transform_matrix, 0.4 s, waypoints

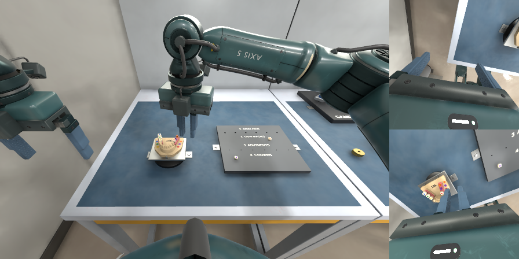R 405 19 98, -1 0 -100, -25 -97 0, 18. L 311 277 124, 0 0 -100, 0 -100 0, 110. Base. Head 0 40. Camera 114 0 347, 77 0 -64, 0 -100 0
right matrix: 0.968 -0.249 -0.011 0.405 -0.249 -0.969 0.005 0.019 -0.012 -0.002 -1.000 0.098; gripper: 0.018
left matrix: 1.000 0.000 0.000 0.311 0.000 -1.000 -0.001 0.277 0.000 0.001 -1.000 0.124; gripper: 0.110
base: 0.000 0.000 0.000
head: 0.001 0.697

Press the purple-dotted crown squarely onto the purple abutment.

right matrix: 0.995 -0.098 -0.004 0.390 -0.098 -0.995 0.003 -0.107 -0.005 -0.002 -1.000 0.064
left matrix: 1.000 0.000 0.000 0.311 0.000 -1.000 0.000 0.277 0.000 0.000 -1.000 0.124
